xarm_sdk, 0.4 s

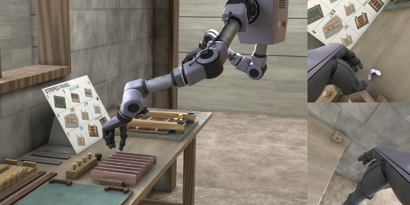R 480 -339 237, 0 0 -100, 100 0 0, 96, tips 15 -12 123, 26 105 124, 5 106 125, -16 106 122, -40 102 103. L 385 647 54, 0 0 -100, -97 24 0, 30, tips 15 -24 124, 22 -69 125, 5 -70 125, -11 -40 66, -27 -37 60. Base. Camera -566 2162 597, 45 -87 -20, -89 -46 1
right.set_servo_cartesian([479.9, -339.5, 236.9, 180.0, 0.0, 90.0])
right.set_gripper_position(850)
right.move_thumb(15.0, -12.1, 123.1)
right.move_index(25.9, 105.5, 124.4)
right.move_middle(5.0, 106.3, 125.3)
right.move_ring(-16.1, 106.2, 121.7)
right.move_little(-39.7, 102.0, 103.2)
left.set_servo_cartesian([385.2, 646.8, 53.7, -179.8, 0.0, -104.0])
left.set_gripper_position(268)
left.move_thumb(14.9, -24.1, 124.1)
left.move_index(22.5, -69.1, 125.3)
left.move_middle(5.0, -69.7, 125.0)
left.move_ring(-11.3, -40.1, 65.9)
left.move_little(-26.9, -37.2, 59.7)
base.move(0.0, 0.0, 0.0)

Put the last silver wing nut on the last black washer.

right.set_servo_cartesian([479.7, -339.4, 236.8, 180.0, 0.0, 90.0])
right.move_thumb(15.0, -12.0, 123.1)
right.move_index(25.9, 105.4, 124.4)
right.move_ring(-16.1, 106.2, 121.8)
left.set_servo_cartesian([379.0, 639.2, 50.1, -179.8, 0.1, -103.5])
left.set_gripper_position(272)
left.move_thumb(15.2, -23.7, 123.9)
left.move_index(22.5, -69.0, 125.2)
left.move_ring(-11.4, -40.1, 65.9)
left.move_little(-27.2, -37.1, 59.7)
